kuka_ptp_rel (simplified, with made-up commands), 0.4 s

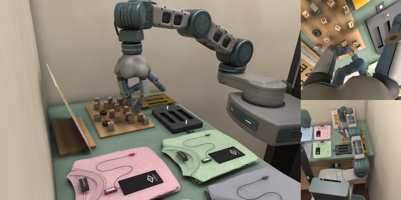R joints 68 -88 57 35 -42 90 -60, 574 60 81, -4 -1 -100, -52 86 1, 13, tips 0 -16 158, 126 0 136, 0 16 157, 23 0 98. Torso joints 544. Base. Camera 650 702 353, -18 -91 -37, -98 19 2

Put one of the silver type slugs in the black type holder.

PTP_REL {A1 14.73, A2 -16.04, A3 -4.55, A4 8.45, A5 17.18, A6 -1.55, A7 31.50}
GRIP(0.0)
